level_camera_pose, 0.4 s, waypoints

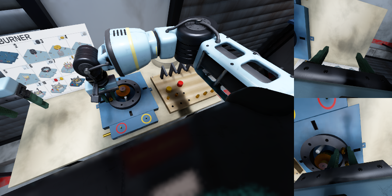R -175 399 246, 0 100 -1, -93 -1 -37, 26. L -414 312 148, 0 100 0, -93 0 -37, 87. Base. Head -22 58. Camera 449, 0 85 53, 100 0 0
R456600311500600499407499463026 L396578287500600500407500463087 B500500500 E500500

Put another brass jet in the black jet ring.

R467584313
